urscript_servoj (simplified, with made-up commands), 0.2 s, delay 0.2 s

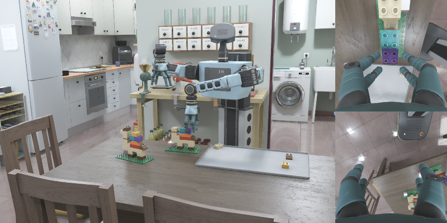R joints 97 89 -61 133 117 -116 -39, 292 -319 334, 0 0 -100, 0 100 0, 112, tips 19 -66 131, 19 66 131, -19 66 131, -19 -66 131. L joints 95 27 -104 98 -89 78 -87, 464 68 128, 3 2 -100, -93 -38 -4, 45, tips 19 30 131, 19 -31 131, -19 -28 131, -19 28 131. Torso joints 657. Camera 1879 1183 609, -72 -66 -21, -67 74 -2
right: servoj([1.6930, 1.5491, -1.0588, 2.3222, 2.0376, -2.0173, -0.6890])
right: rq_move(0)
right: set_thumb([0.019, -0.066, 0.131])
right: set_index([0.019, 0.066, 0.131])
right: set_middle([-0.019, 0.066, 0.131])
right: set_ring([-0.019, -0.066, 0.131])
left: servoj([1.6649, 0.4640, -1.8189, 1.7042, -1.5558, 1.3655, -1.5214])
left: rq_move(153)
left: set_thumb([0.019, 0.030, 0.131])
left: set_index([0.019, -0.031, 0.131])
left: set_middle([-0.019, -0.028, 0.131])
left: set_ring([-0.019, 0.028, 0.131])
set_torso([0.657])

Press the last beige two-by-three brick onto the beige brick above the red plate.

left: servoj([1.6837, 0.4722, -1.8053, 1.7134, -1.5382, 1.3852, -1.5238])
left: rq_move(155)
left: set_index([0.019, -0.030, 0.131])
left: set_middle([-0.019, -0.029, 0.131])
left: set_ring([-0.019, 0.029, 0.131])
